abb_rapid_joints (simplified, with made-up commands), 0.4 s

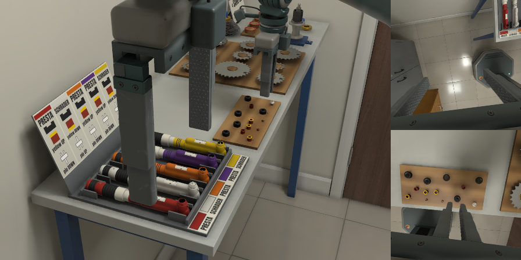R joints 114 56 -124 131 -89 71 -106, 455 -282 932, 0 1 -100, -5 -100 -1, 18. L joints 15 121 8 111 128 -99 23, 360 499 1253, 0 0 -100, 0 -100 0, 128. Torso joints 694. Base. Camera 180 886 1542, 32 -79 -53, -92 -38 1
T_ROB_R: MoveAbsJ [113.7,55.5,-123.5,131.1,-88.7,70.6,-106.0], v10, fine, tool0;
T_ROB_R: g_MoveTo 17.7;
T_ROB_L: MoveAbsJ [14.8,121.3,8.5,111.3,127.9,-99.4,22.8], v10, fine, tool0;
T_ROB_L: g_MoveTo 128.0;
Set_torso [694.1];
Set_base [0.0,0.0,0.0];

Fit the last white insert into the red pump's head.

T_ROB_R: MoveAbsJ [110.3,63.7,-123.1,130.2,-92.8,73.2,-116.1], v150, fine, tool0;
T_ROB_L: MoveAbsJ [14.5,121.5,8.6,111.2,127.9,-99.4,22.7], v10, fine, tool0;
Set_base [0.0,0.1,0.0];
